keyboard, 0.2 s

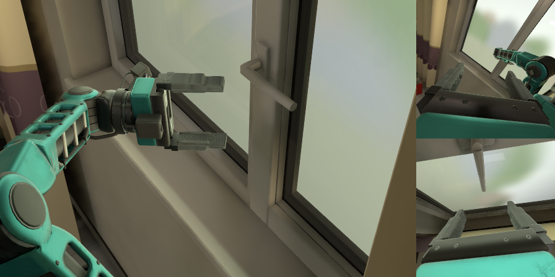R -2 540 651, 99 -3 -10, -2 -100 6, 94. L -487 510 383, 48 7 87, 85 -27 -45, 94. Camera 1907, -2 67 74, 100 3 0

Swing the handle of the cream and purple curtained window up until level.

R> a2 s1
